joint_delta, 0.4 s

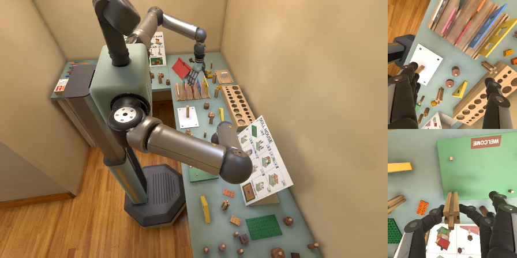R joints 89 35 -120 114 -64 -14 76, 421 -180 112, 2 -4 -100, -1 100 -4, 18, tips 0 -19 144, 23 78 145, 0 17 146, -23 78 145. L joints 117 75 -128 110 -76 2 -28, 433 448 232, 0 0 -100, 87 49 0, 126, tips 0 76 145, 23 -74 147, 0 -74 147, -23 -74 147. Torso joints 842. Base. Camera 209 -639 1035, 11 62 -78, 99 -16 2

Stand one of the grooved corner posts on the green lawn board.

R492496499489506497494486t500522490i500500500m500466482r500500500 Lt500500500i500500500m500500500r500500500 B500500500
